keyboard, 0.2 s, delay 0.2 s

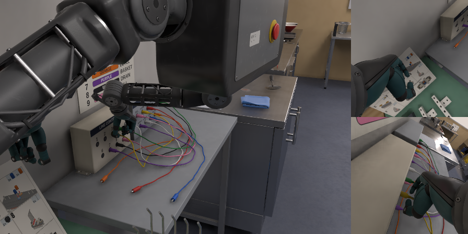R -214 572 1164, -20 98 -9, 49 18 85, 9, tips 18 29 107, 18 64 108, 7 43 72, -10 41 65. L -324 406 675, 18 98 -11, 82 -21 -54, 8, tips 17 -30 107, 18 -64 108, 6 -44 74, -10 -40 66. Base. Camera 672, 0 39 92, 100 0 0

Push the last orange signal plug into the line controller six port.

R> d9 r17 s18 j1 z20 thumb -2 -15 2 index -1 15 1
